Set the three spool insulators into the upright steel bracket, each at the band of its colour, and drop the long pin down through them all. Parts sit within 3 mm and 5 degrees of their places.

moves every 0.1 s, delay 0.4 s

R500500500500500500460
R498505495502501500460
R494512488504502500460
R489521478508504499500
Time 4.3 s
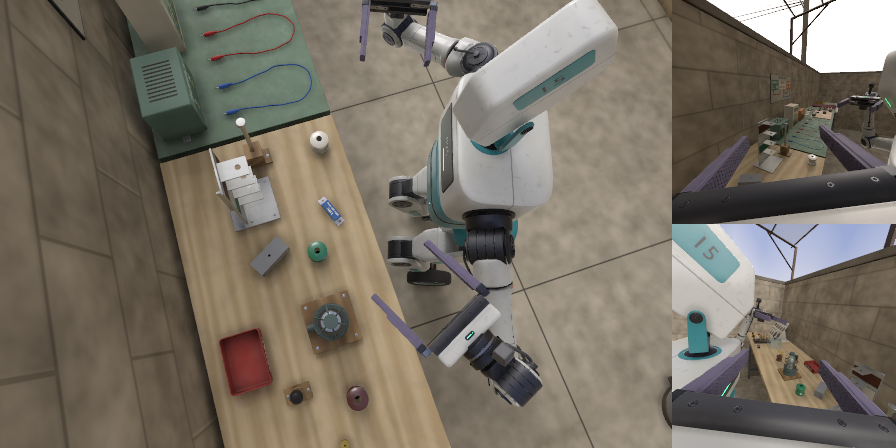C575 R532679389490510401401502510128e548746468 L530678276431508572570484570128e603742221

R485529469511506498461
R483535463513507498500
R482537462513507498500
R481537462513508498500e485489491
R481537461512508498500e481489485
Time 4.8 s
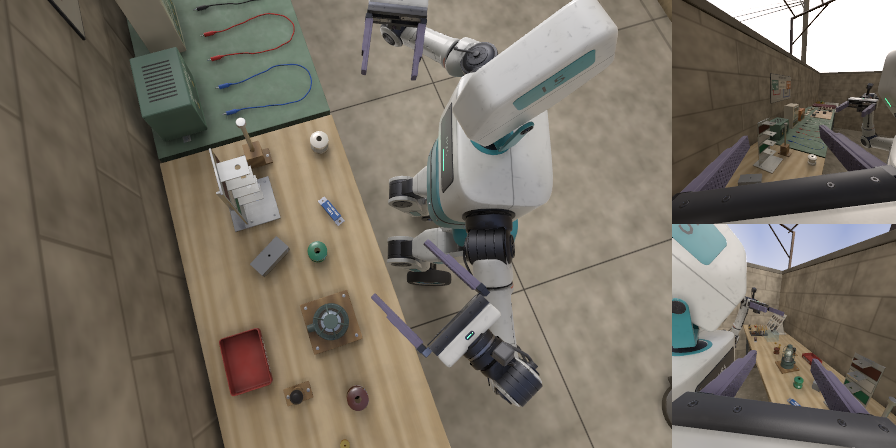C575 R528686381486519403401502514088e547745468 L530678276431508572570484570128e603742221

R481537461511508497500e479490481
R481537461511508497500e477490477
R481537462511509497500e476490472
R481537462510509496500
R482536462510508496500
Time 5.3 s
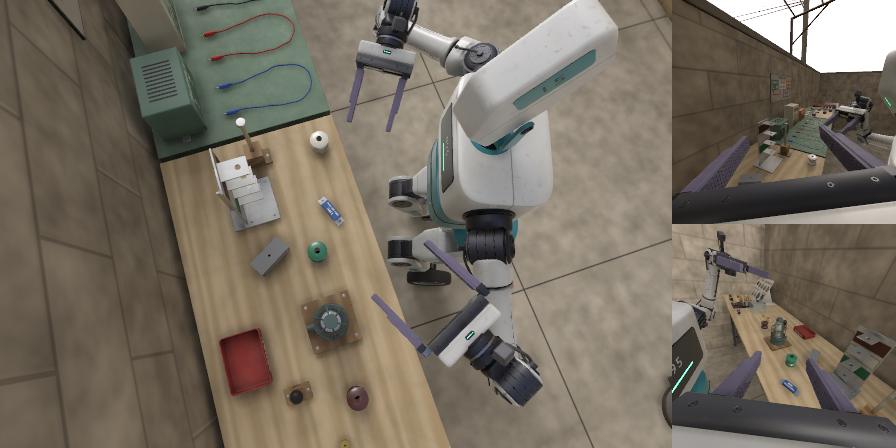C575 R518706360475542413404501528082e541739464 L530678276431508572570484570128e603742221

R482536462510508496500
R482536461510508495500
R482537462511508495500
R482536462511508495500
R483536462511508494500
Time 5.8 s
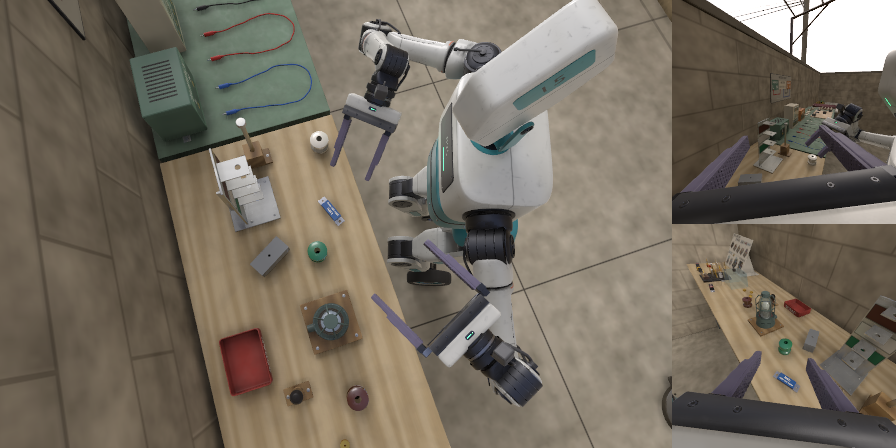C575 R508726340467560427409501542082e528734448 L530678276431508572570484570128e603742221

R483535462511508493500
R483535462511508493500
R486531467509506495500
R489525475506504496500
R492517485503503498500
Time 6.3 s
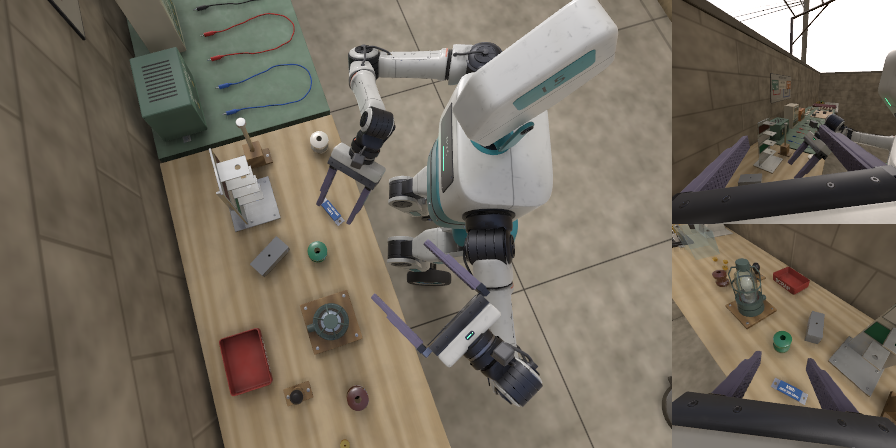C575 R499746319466577446416500554082e520730424 L530678276431508572570484570128e603742221

R495510492501501499500
R498505496
R499502498
R500501499
hold
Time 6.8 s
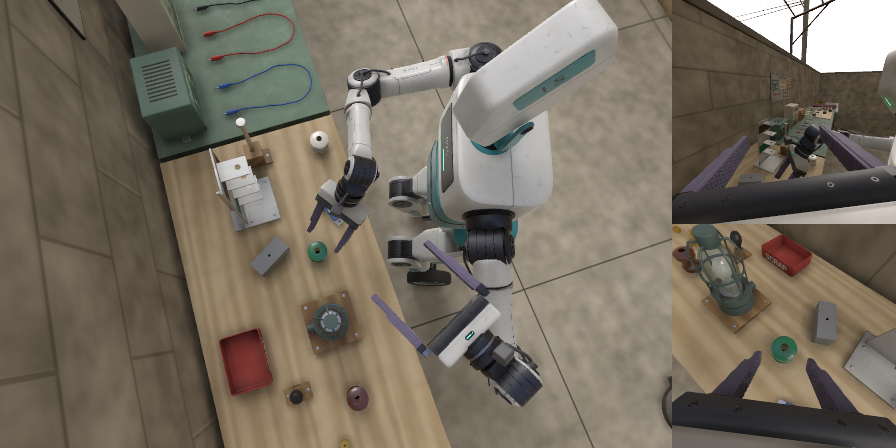C575 R493759306468586460421500561082e520728404 L530678276431508572570484570128e603742221

hold
R499501499
R497507496
R495514493
R493519491
R493521491
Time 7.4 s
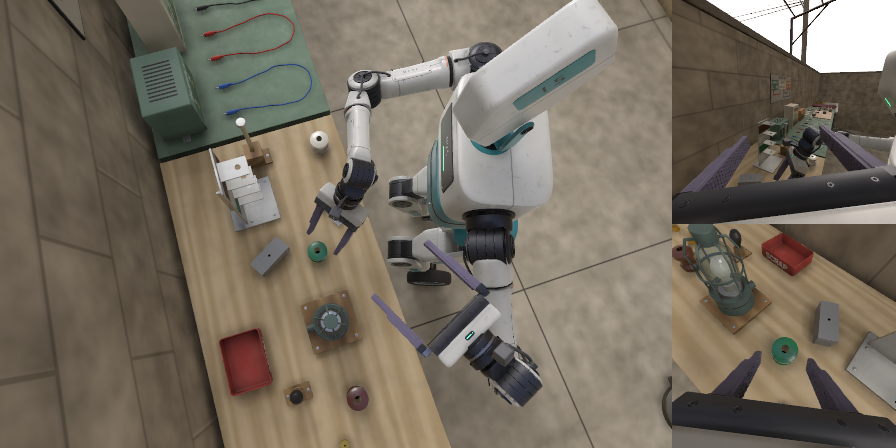C575 R492760305468586459421500561082e520728403 L530678276431508572570484570128e603742221

R493519491
R493517492500501500486
R494514493
R496511493
hold
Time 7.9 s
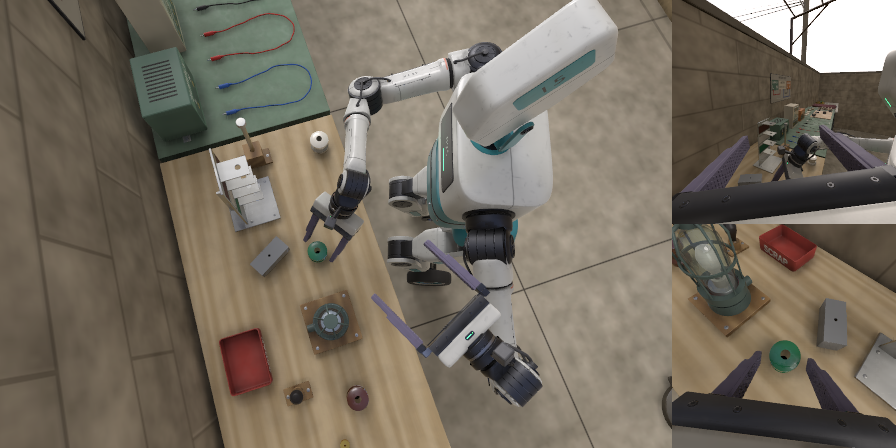C575 R489769301469586459421500561082e521731400 L530678276431508572570484570128e603742221

R499502499
hold
R500500500500500500460
R500500500500500500460
R500500500500500500460
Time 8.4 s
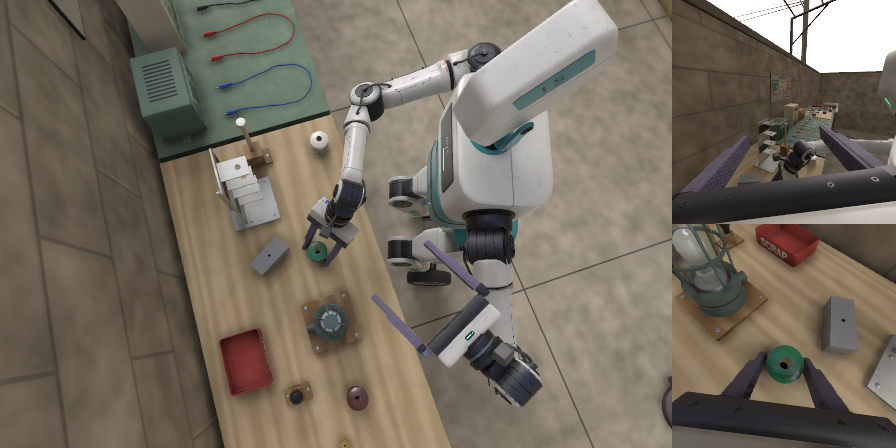C575 R487774298468586460421500562068e522734397 L530678276431508572570484570128e603742221

R500500500500500500490
R500500500500500500490
R500500500500500500490
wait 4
R499491501
R498483503500501500500
R493478512500504500500
R488479524500507500500
R481482534500511500500e496497521
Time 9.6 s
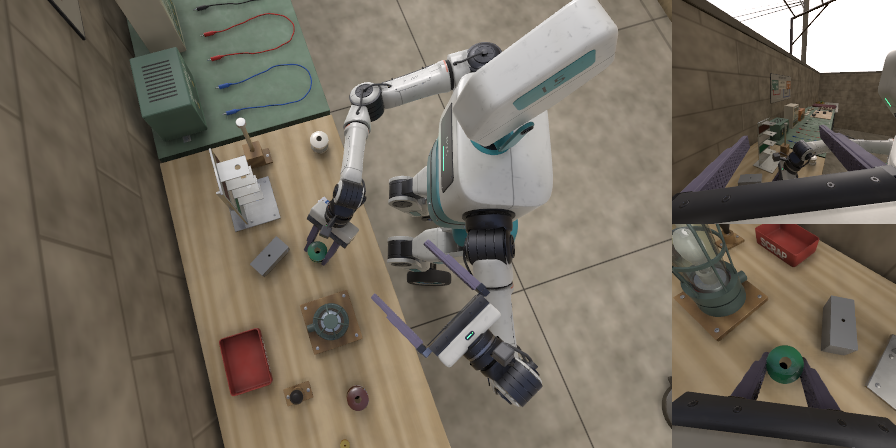C575 R487775298468586460421500562053e522734397 L530678276431508572570484570128e603742221

R477487541500514500500
R475488543500516500500
R475486543500516500500
R476485543500516500500
R477485543500517500500
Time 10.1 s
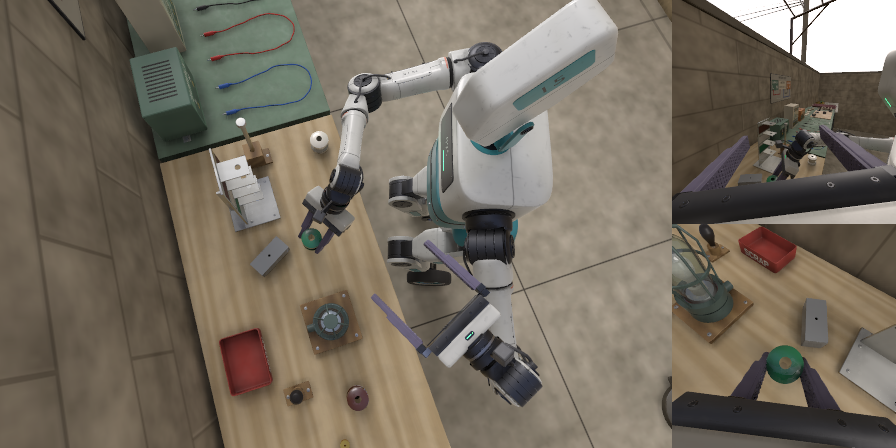C575 R482765307464586463428500570053e520730402 L530678276431508572570484570128e603742221

R479485542501516500500
R481486540501514500500
R481489529500511500500
R482492516500507501500
R486496506
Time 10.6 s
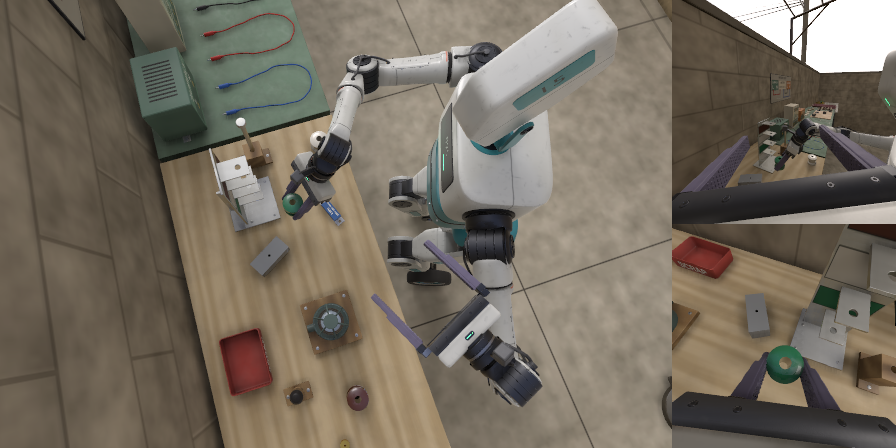C575 R468758331455586475453501588053e519727415 L530678276431508572570484570128e603742221

R491498501
R495499499500500500500
hold
hold
hold
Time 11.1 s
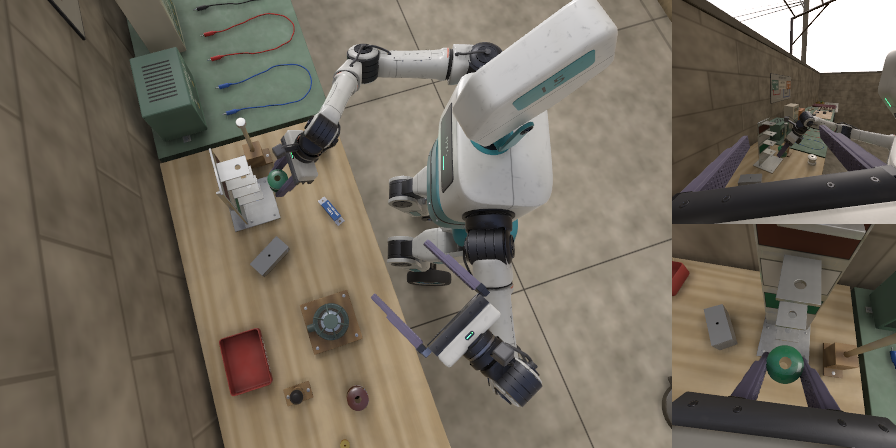C575 R459753344451586484468500595053e519723419 L530678276431508572570484570128e603742221

R492500497
R483500494
R480499493
R479499493
R480499493
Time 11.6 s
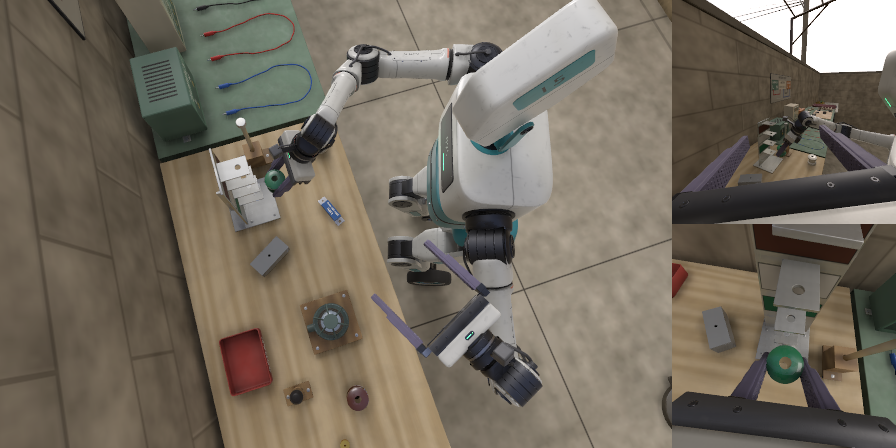C575 R457753344451586484468500595053e519723419 L530678276431508572570484570128e603742221

R481499493
R483499494
R485499495
R491499497
R496501499500500501529
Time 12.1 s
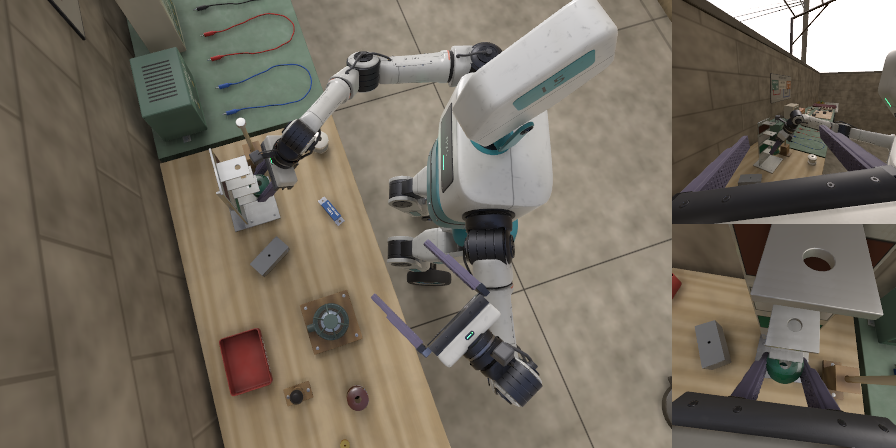C575 R446753340452586484468500595053e518720411 L530678276431508572570484570128e603742221

hold
R500501500
hold
hold
hold
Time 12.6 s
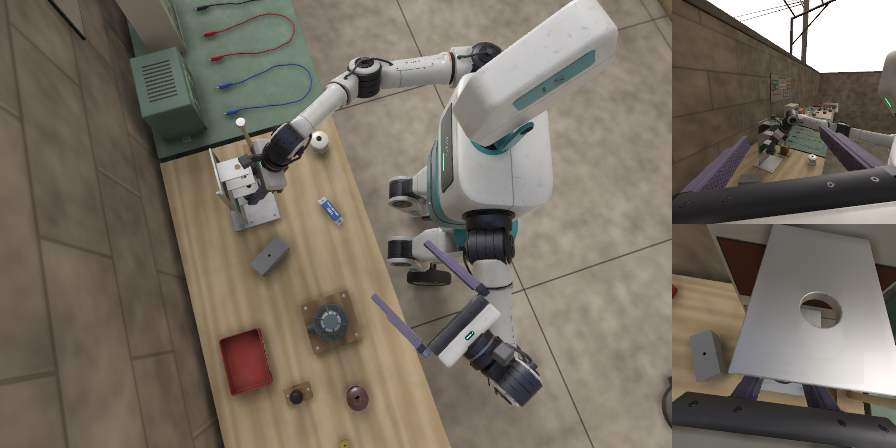C575 R441753338451586484468500595053e519717405 L530678276431508572570484570128e603742221

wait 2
R509500503
R519500506
R529500510
R536500514
R539502521500497499500e502515535
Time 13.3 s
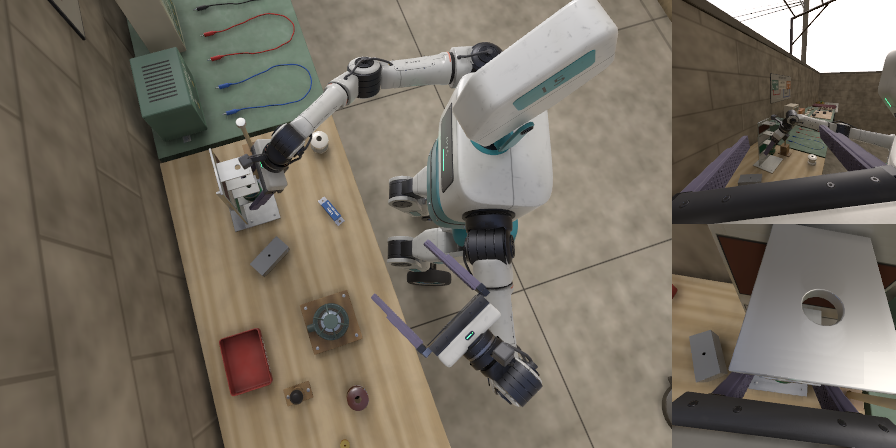C575 R441753338451586484468500595082e519718405 L530678276431508572570484570128e603742221

R538503528500493499500e505517541
R534505536500491499500
R531505541500490499500
R531504541500491499500
R532503540501494499500
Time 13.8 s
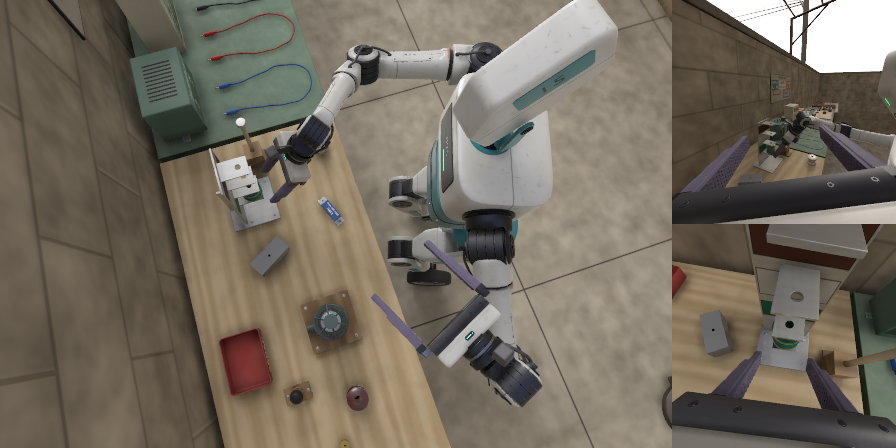C575 R456753345450585483467500594082e519723420 L530678276431508572570484569128e603742221

R533502540
R534502540500501499500
R535502538500504499500
R534503535500506498500
R528506528501507498500
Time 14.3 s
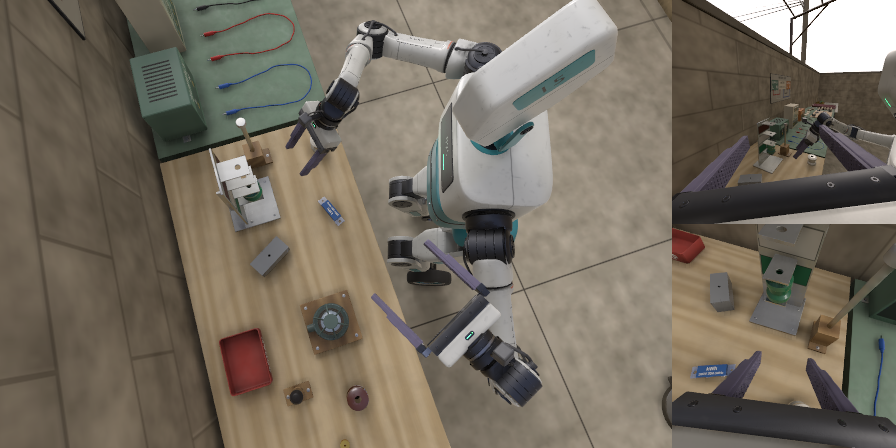C575 R474755365453585475453500588082e527731446 L530678276431508572570484569128e603742221

R520508520501506499500
R509508511
R502507504500501499500
hold
R499502500
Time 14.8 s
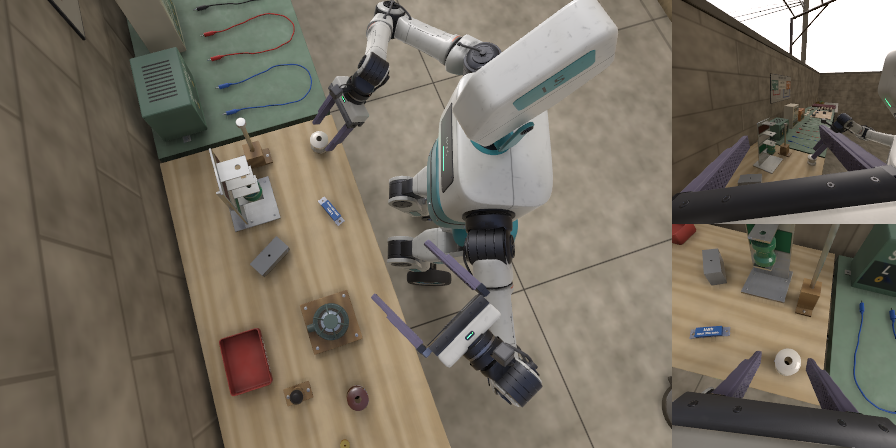C575 R492757384453585479459500591082e539733464 L530678276431508572570484569128e603742221

hold
hold
hold
R496507498
R492515497
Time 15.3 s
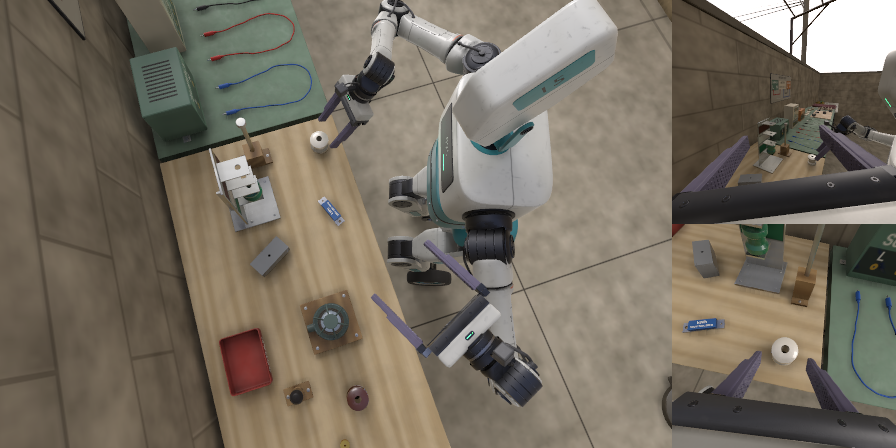C575 R494760387452586481462500593082e541734467 L530678276431508572570484570128e603742221

R489520496
R489520496
R490519496
R491517496500501501486
R491514496
